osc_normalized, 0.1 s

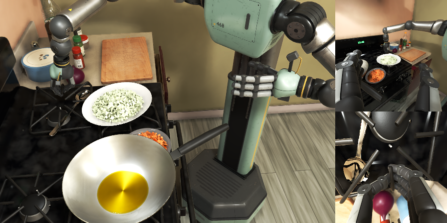R 659 -469 60, 9 -24 -97, 78 -59 22, 0, tips 0 -5 142, 23 3 145, 0 6 147, -23 2 144. L 403 226 334, 24 -97 -7, -97 -24 -10, 126, tips 0 76 145, 23 -74 147, 0 -74 147, -23 -74 147. Camera 1086 569 840, -54 -52 -66, -69 72 -1

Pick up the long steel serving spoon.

[0.000, 0.000, 0.000, 0.000, 0.000, 0.000, 1.00, 0.000, 0.000, 0.000, 0.000, 0.000, 0.000, 0.000, 0.000, 0.000, 0.000, 0.000, 0.000, 0.000, 0.000, 0.000, 0.000, 0.000, 0.000, -1.00, 0.000, 0.000, 0.000, 0.000, 0.000, 0.000, 0.000, 0.000, 0.000, 0.000, 0.000, 0.000]
